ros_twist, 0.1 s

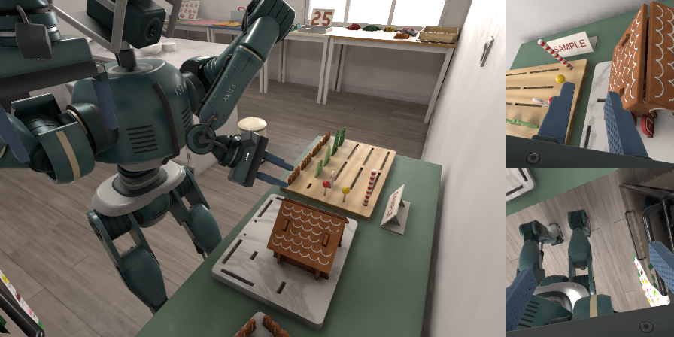R 269 -240 392, 0 0 -100, 0 -100 0, 110. L 409 106 194, 65 59 -49, 16 -73 -67, 30. Base. Camera 700 -355 573, -53 64 -55, 77 64 -1

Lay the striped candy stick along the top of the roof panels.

right_twist: {linear: {x: 0.000, y: 0.000, z: 0.000}, angular: {x: 0.00, y: 0.00, z: 0.00}}
right_gripper: {position: 0.110}
left_twist: {linear: {x: 0.064, y: 0.178, z: -0.020}, angular: {x: -0.42, y: -0.57, z: -0.20}}
left_gripper: {position: 0.030}
cmd_vel: {linear: {x: 0.000, y: 0.000}, angular: {z: 0.00}}
